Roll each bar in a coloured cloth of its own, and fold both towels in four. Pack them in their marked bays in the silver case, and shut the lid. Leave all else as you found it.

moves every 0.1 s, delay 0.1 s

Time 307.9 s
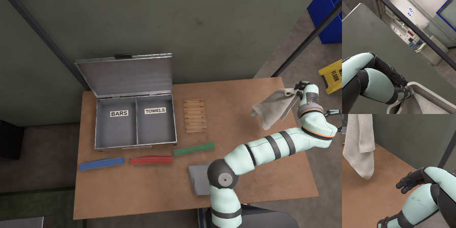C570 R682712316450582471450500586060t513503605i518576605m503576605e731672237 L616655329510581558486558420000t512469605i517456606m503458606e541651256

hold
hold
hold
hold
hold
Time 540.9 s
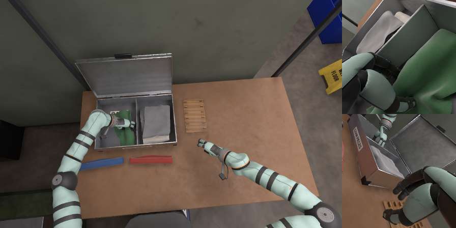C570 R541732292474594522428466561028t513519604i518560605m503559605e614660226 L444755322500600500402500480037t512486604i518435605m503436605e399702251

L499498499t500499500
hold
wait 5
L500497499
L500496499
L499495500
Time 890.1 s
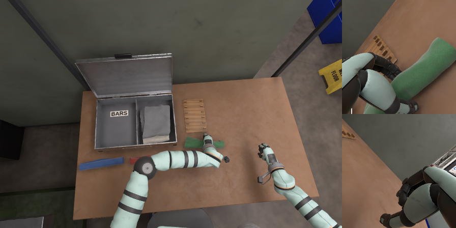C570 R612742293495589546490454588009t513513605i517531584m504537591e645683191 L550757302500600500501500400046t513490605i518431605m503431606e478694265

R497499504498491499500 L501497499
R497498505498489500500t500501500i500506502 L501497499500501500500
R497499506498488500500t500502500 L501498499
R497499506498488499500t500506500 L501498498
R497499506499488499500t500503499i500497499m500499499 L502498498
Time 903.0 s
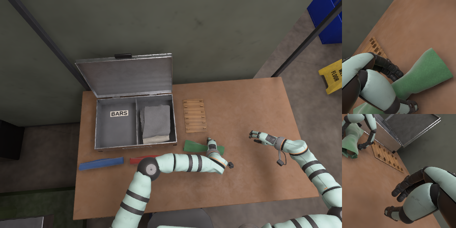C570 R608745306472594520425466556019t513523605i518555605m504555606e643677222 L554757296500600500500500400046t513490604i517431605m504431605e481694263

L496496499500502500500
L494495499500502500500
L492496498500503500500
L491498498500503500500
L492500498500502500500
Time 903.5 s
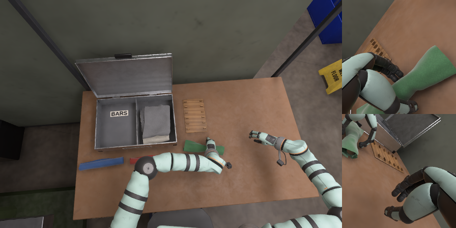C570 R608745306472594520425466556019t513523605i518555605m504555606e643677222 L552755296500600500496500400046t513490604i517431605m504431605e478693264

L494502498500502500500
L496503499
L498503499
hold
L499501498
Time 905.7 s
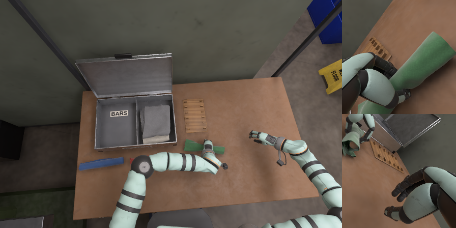C570 R608745306472594521425466556019t513523605i518555605m504555606e643677222 L549757296500600501493501400010t513470603i517449604m503447604e475694265

Lt500504501i500499501
hold
hold
hold
hold
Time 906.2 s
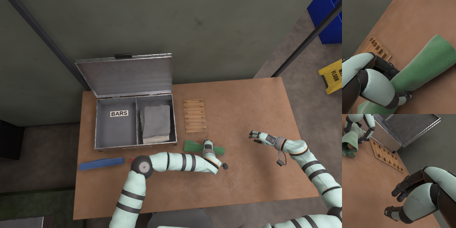C570 R608745306472594521425466556019t513523605i518555605m504555606e642677222 L549757296500600500493500400014t513474604i517448605m503446605e475694265

hold
Li500510498m500510499
Li500516493m501514493
Lt500499500
hold
Lt500498500m500508495
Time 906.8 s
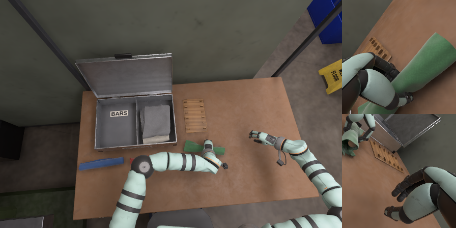C570 R608745307472594520425466556019t513523605i518555605m504555606e642677222 L549757296500600500493500400009t513476604i518455603m504453603e475694265

Li499510495m500509495
Lm500510495
hold
hold
hold
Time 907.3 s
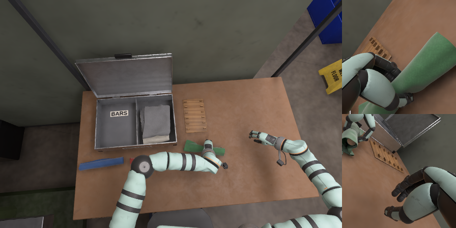C570 R608745307472594520425466556019t513523605i518555605m504555606e643677222 L549757296500600500493500400008t513477604i520458602m506455602e475694265

hold
hold
L499500497
L499498497
L499496498
L499495499
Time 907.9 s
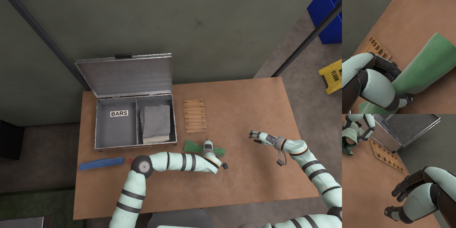C570 R608745307472594520425466556019t513523605i518555605m504555606e643677222 L549757296500600500493500400009t513479605i520459601m506456602e475694265

Li497509495m498509495
Li496510494m498509494
Li497510493m498510494
Li499510493m498509494
Li497511493m499510494
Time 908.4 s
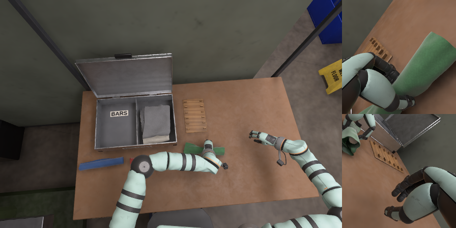C570 R608745307472594521425466556019t513523605i518555605m504555606e643677222 L549756296500600500493500400010t512483605i518461600m504459601e475693265

Li496511493m499510494
Li496511492m498510493
Li496511492m498510493
Li497509493m499505495
L499497498i498506495m499509492
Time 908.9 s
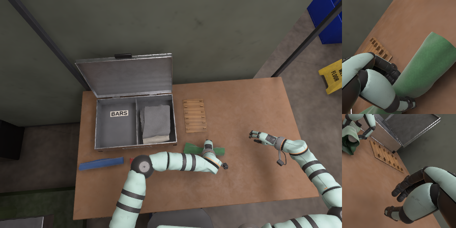C570 R608745307472594520425466556019t513523605i518555605m504555606e643677222 L549756296500600500493500400011t512486605i518463599m505461600e475693265

Li498507494m500513489
hold
Lm500513489
hold
Lm499513489
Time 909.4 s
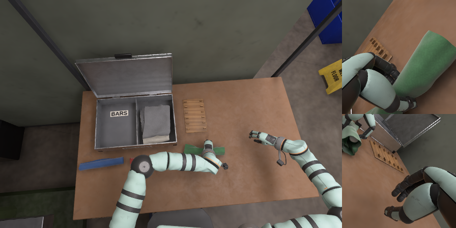C570 R608745307472594520425466556019t513523605i518555605m504555606e643677222 L549756295500600500493500400011t513486605i518463598m504462599e475693265

hold
hold
hold
Lt498500499
hold
hold
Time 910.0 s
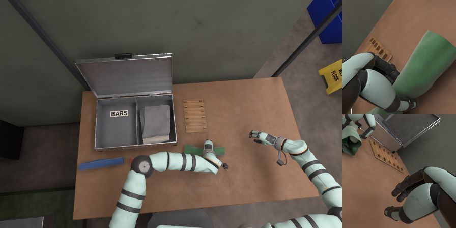C570 R608745307472594520425466556019t513523605i518555605m504555606e643677222 L549756296500600500493500400011t513486605i518463598m505463599e475693265

hold
hold
Li500503497
hold
hold
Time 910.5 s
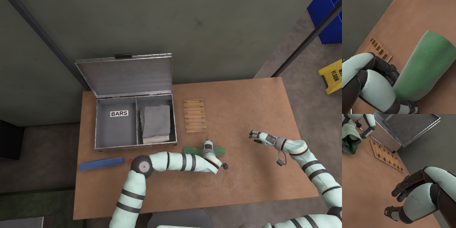C570 R608745307472594520425466556019t513523605i518555605m504555606e643677222 L549756296500600500493500400014t512493604i517467595m504467597e475693265

hold
hold
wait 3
L499496499
L499494499
L499492499
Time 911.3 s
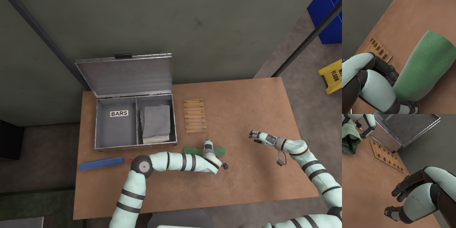C570 R608745307472594520425466556019t513523605i518555605m504555606e643677222 L549756296500600500493500400014t512493604i517467595m504467596e475693265

L499490498
L499487498
L499486499
L499487499
L499489499
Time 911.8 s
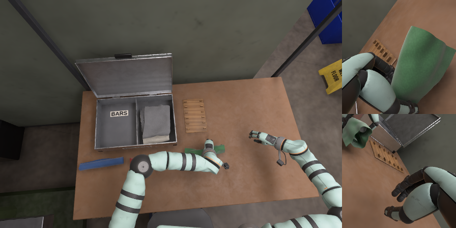C570 R608745307472594520425466556019t513523605i518555605m504555606e643677222 L549752295500600500493500400013t512493604i517468594m504467596e475691265

L499491499
L499493499
hold
hold
L499497498
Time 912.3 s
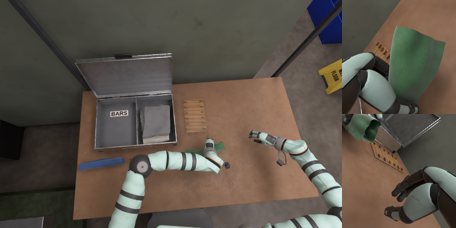C570 R608745307472594520425466556019t513523605i518555605m504555606e643677222 L549749296500600500493500400013t512493604i517468594m504467596e474689265

hold
hold
hold
hold
hold
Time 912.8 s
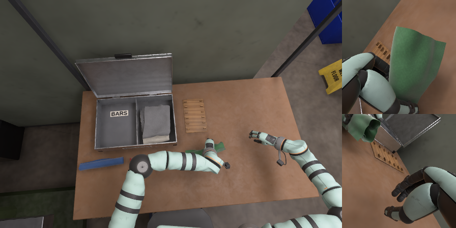C570 R608745307472594520425466556019t513523605i518555605m504555606e643677222 L549749296500600500493500400013t512494604i517468594m504467596e474689265

hold
hold
hold
hold
hold
hold
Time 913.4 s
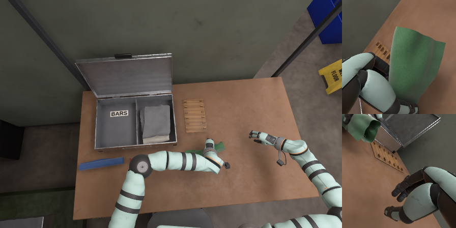C570 R608745307472594520425466556019t513523605i518555605m504555606e643677222 L549749296500600500493500400013t512494604i517468594m504467596e474689265

hold
hold
hold
hold
hold
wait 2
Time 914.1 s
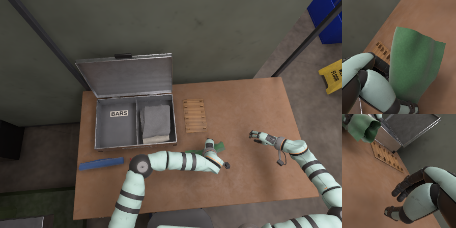C570 R608745307472594520425466556019t513523605i518555605m504555606e643677222 L549749296500600500493500400013t512494604i517468594m504467596e474689265

hold
hold
hold
hold
hold
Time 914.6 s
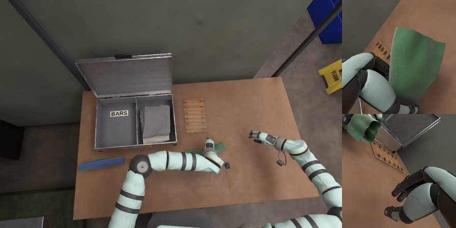C570 R608745307472594520425466556019t513523605i518555605m504555606e643677222 L549749296500600500493500400013t512494604i517468594m504467596e474689265

hold
L499498499
L499500498
L499502498
L499505498
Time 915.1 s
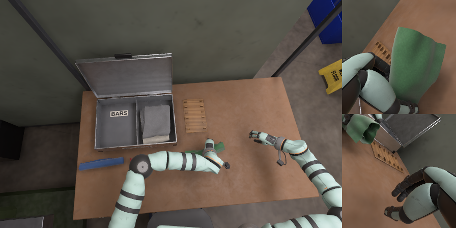C570 R608745307472594520425466556019t513523605i518555605m504555606e643677222 L550750295500600500493500400013t512494604i517468594m504467596e474689265

L498507498
L498509498
L499508498
L499506498
L499503498
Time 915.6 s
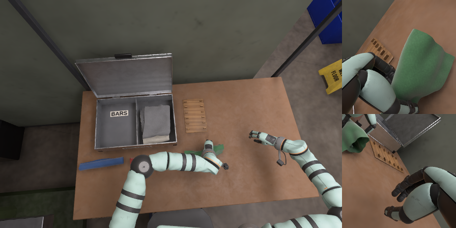C570 R608745307472594520425466556019t513523605i518555605m504555606e643677222 L549755295499600500493500400013t512493604i517468594m504468595e475693265

hold
hold
hold
hold
hold
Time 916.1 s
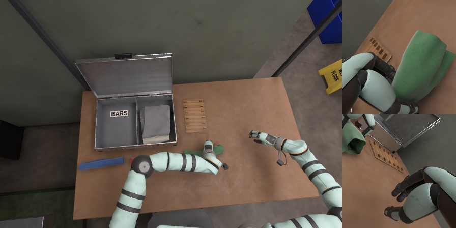C570 R608745307472594520425466556019t513523605i518555605m504555606e643677222 L549756295500600500493500400013t513493604i517468594m504468595e475693265

L500497499
hold
hold
hold
hold
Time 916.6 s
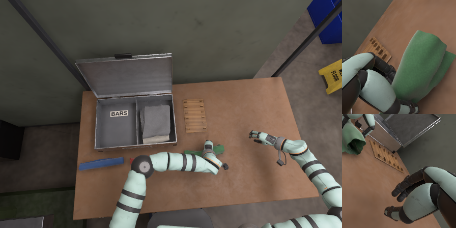C570 R608745307472594520425466556019t513523605i518555605m504555606e643677222 L550756295500600500493500400013t513493604i517468594m504468595e475694265

Lt500485500i501488507m500486509
hold
Li501490506m499486508
Li500495503m499490504
Li500497502
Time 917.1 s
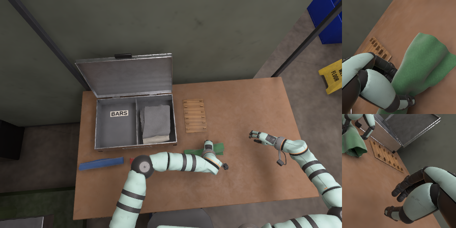C570 R608745307472594520425466556019t513523605i518555605m504555606e643677222 L550756295500600500493500400015t513482605i518454603m504454604e475694265

Li500497502
hold
hold
hold
hold
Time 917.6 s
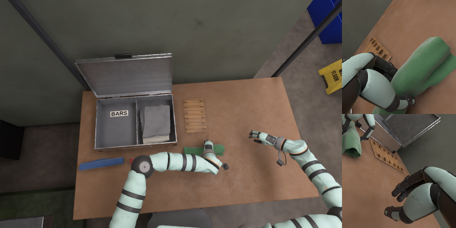C570 R608745307472594520425466556019t513523605i518555605m504555606e643677222 L550756295500600500493500400021t513482605i518447606m503449605e475694265

L499498497t500498500i500494500m500491500
Lt500503500i500486499m500483500
L499498497t499511499i499479498m500483499
L499499497t499514499i499481498m500484499
L499499497t500511500i500491500m500491500
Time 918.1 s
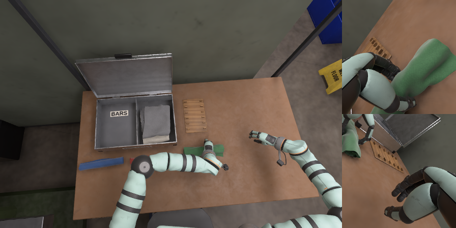C570 R608745306472594521425466556019t513523605i518555605m504555606e643677222 L550756294500600500493500400042t513487605i518431605m503433605e475693265

Lt500505500
L499498498i500502501
L499498497
Li500501500
hold
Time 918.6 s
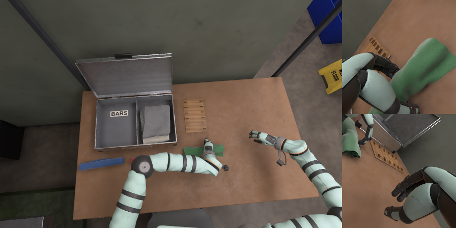C570 R608745306472594520425466556019t513523605i518555605m504555606e643677222 L550756293500600500493500400055t512494604i517427605m503427605e475693265

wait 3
L499496499
L499493499
L499489499
L499484498
L500480498
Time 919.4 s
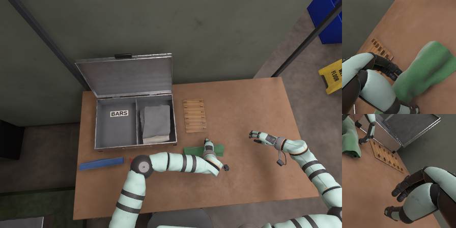C570 R608745306472594520425466556019t513523605i518555605m504555606e643677222 L550753293500600500493500400055t512495604i518427605m503427605e475692265

L500479499
L499480499
L499483499
L499488499
L499492499
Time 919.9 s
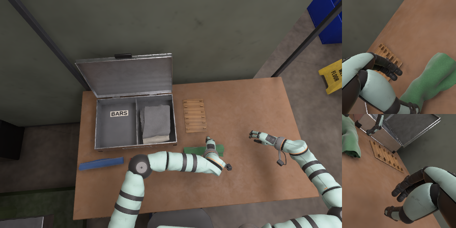C570 R608745306472594520425466556019t513523605i518555605m504555606e643677222 L550744293500600500493500400055t512495604i518427605m503427605e474686265

L499495499
hold
hold
hold
R499494499 L499495498e501494498
R499486498e501495499 L499487498e501488496
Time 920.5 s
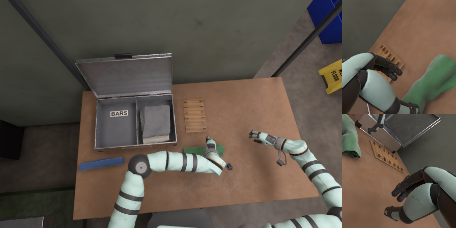C570 R608745307472594520425466556019t513523605i518555605m504555606e643677222 L550743293500600500493500400055t512495604i518427605m503427605e474685265

R499478497501500500500e502491496 L499478498501500500500e501484494
R499474497e502489496 L499474497e501483493
R499477498e502489499 L499478498e501485493
R499481499e501490501 L499482499e501487493
R499484501e501492502 L499485500e501490494
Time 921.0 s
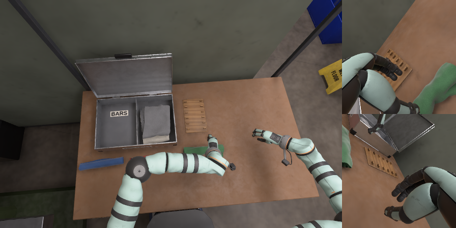C570 R608734306472594521425465556019t513523605i518555605m504555606e644672219 L550732293499600501493501400055t512495604i518427605m503427605e474675262

R499492501499500499500e501497503 L499492500e501497495
R499499500e501502503 L499499500499500500500
R499500499
hold
hold
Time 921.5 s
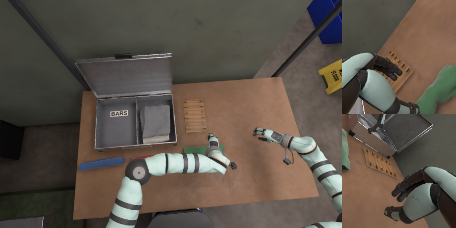C570 R608731306473594520425466556019t513523605i518555605m504555606e644670220 L550729293499600500493500400055t512495604i518427605m503427605e475673260

hold
B497497500
B490491500
B480483500
L502496495501500500500 B470476500
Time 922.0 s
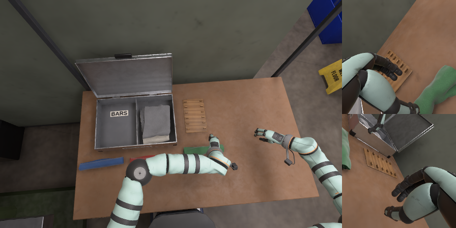C570 R610731305473594520424467556019t513523605i518555605m504555606e646670218 L552729292500600499493499400055t512495604i518427605m503427605e476673258

L503496494 B463469501
B457464501
B454462500
B454461500
R497498501500500500500 B455462501
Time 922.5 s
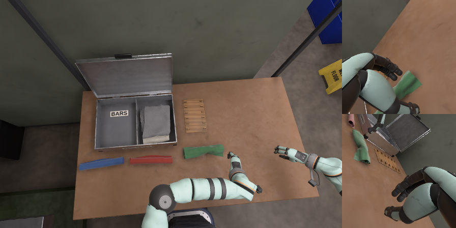C570 R632731283473594520424466556019t513523605i518555605m504555606e665669198 L574729270500600500493500400055t512495604i518427605m503427605e496673239

B458466501
B464470500
B472476500
B481484500
B491493500
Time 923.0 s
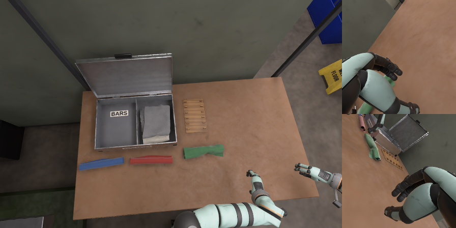C570 R649731266472594520424466556019t513523605i518555605m504555606e685670180 L591729252499600501494501400055t512495604i518427605m503427605e514673219

hold
hold
hold
hold
hold
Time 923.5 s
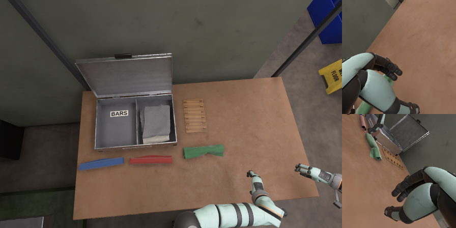C570 R650731265473594520424466556019t513523605i518555605m504555606e687670178 L592729252500600500494500400055t512495604i518427605m503427605e516673217

hold
hold
hold
L495499500t500504500i500496500m500496500
L491499501500501500500t500507500i500493500m500493500
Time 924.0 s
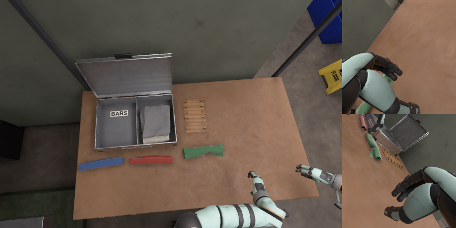C570 R650731265473594520424466556019t513523605i518555605m504555606e687670178 L592729251500600500494500400055t512495604i518427605m503427605e517673217

L483499504500502500500i500493500
L475499507500502500500
L467500509500503500500
L462501511500503500500
L460501512500503500500
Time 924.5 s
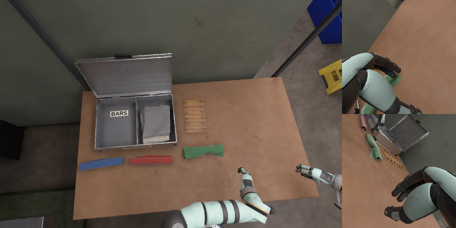C570 R650731264473594520424466556019t513523605i518555605m504555606e687670178 L579730255500600501489501401069t512501604i518420605m503420605e505673219

L460501512500503500500
L461501511499503500500
L461500512499503500500
L461500512500504500500
L461501512500504500500
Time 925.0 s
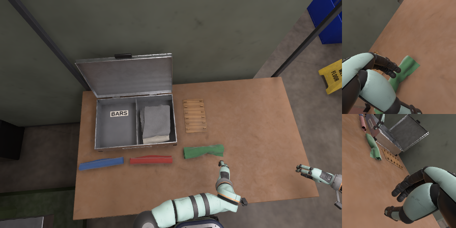C570 R650731264473594520424466556019t513523605i518555605m504555606e687670177 L557731263500600500483500401069t512501604i518419605m503420605e484676218

L463503514500503500500
L466504517500503500500
L470507521500505500500
L474509524500506501500
L477511528500506500500
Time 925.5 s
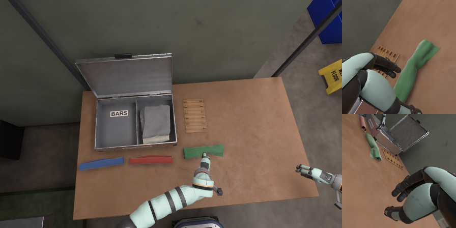C570 R650731264473594520424466556019t513523605i518555605m504555606e687670177 L539734273500600500475500403069t512501604i518419605m503420605e469680213

L480513530501507500500
L484512527501506500500
L487510522501505500500
L491506515501503500500
L494502508501502500500
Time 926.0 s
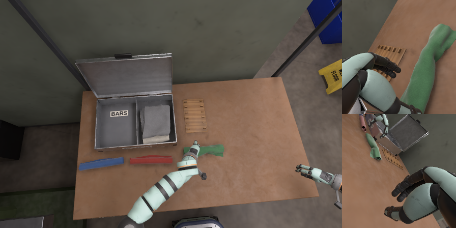C570 R650731265473594520424466556019t513523605i518555605m504555606e687670177 L530741288500600500464500407069t512501604i518419605m503420605e469687213

L497500503
hold
hold
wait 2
R498498500501500500500
R494496506503501501500
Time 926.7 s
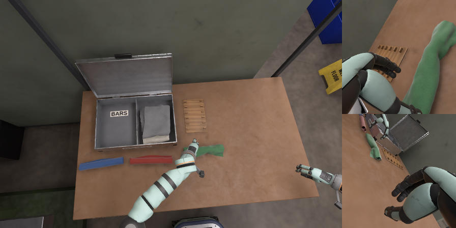C570 R650731265473594520424466556019t513523605i518555605m504555606e687670177 L529742289500600500463500407069t512501604i518419605m503420605e470688214

R486491517508503503500
R477486529513505505500
R470482539516508506500
R465478545517512507500e492516525
R463476548516515508500e489519528
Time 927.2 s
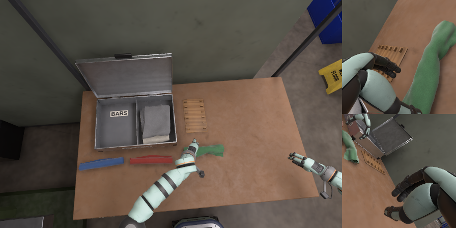C570 R639724281468585542433449554020t513523605i518555605m504555606e686674183 L529742289500600500463500407069t512501604i518419605m503420605e470688214

R462478546512518507500e486523530
R462484541506521506500e483525531
R461491531499520504500e480525531
R460503520491517501500e477527530
R458514507484513497500e474525529
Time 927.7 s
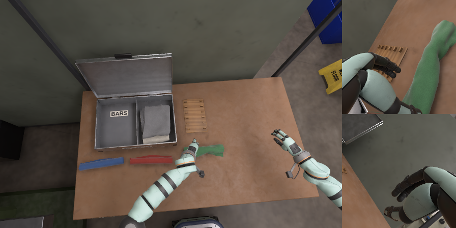C570 R619717303478578559460438567020t513523605i518555605m504555606e678685199 L529742289500600500463500407069t512501604i518419605m503420605e470688214

R455520494479507494500e472524527
R453521482476499492500e471520525
R453519473476492491500e472516522
R457514469479489491500e474512518
R464509469483487492500e477510515
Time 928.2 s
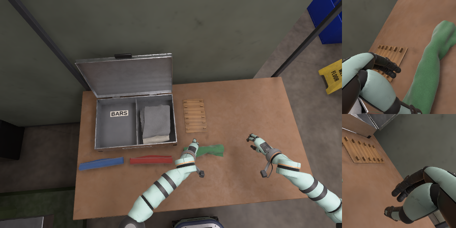C570 R595729295491597523455475586020t513523605i518555605m504556606e663696212 L529742289500600500463500407069t512501604i518419605m503420605e470688214

R473504473487488494500e482507511
R482502481491491496500e487505508
R491500490495495498500e492503505
hold
hold
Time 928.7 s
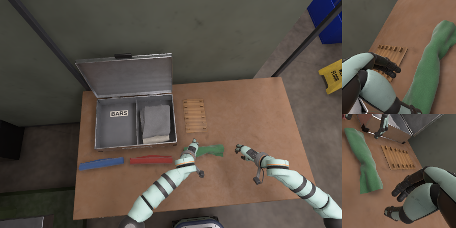C570 R584732285497600505440495580020t513523605i518555605m504556606e656700217 L529742289500600500463500407069t512501604i518419605m503420605e470688214

hold
R500498498
R499498498t500496500i500504500m500504500 Lt500503500i500497500m500497500
R498499500t500491500i500509500m500509500
R496500501t500486500i500514500m500514500 Li500498500
R493501501t500483500i500517500m500516500 L500499499
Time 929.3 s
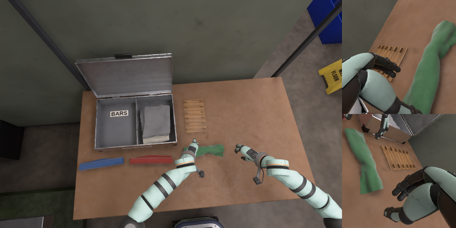C570 R584732285497600504440495580026t513520605i518559605m504559606e655700217 L529742289500600500463500407074t512504604i518417605m503418605e470688214

R490501501500501500500t500481500i500518500m500518500
R488502502t500484500i500515500m500515500 L500499499
R487503503499501499500 L500499499
R487503503 L500500499499500499500
R486502503500501500500
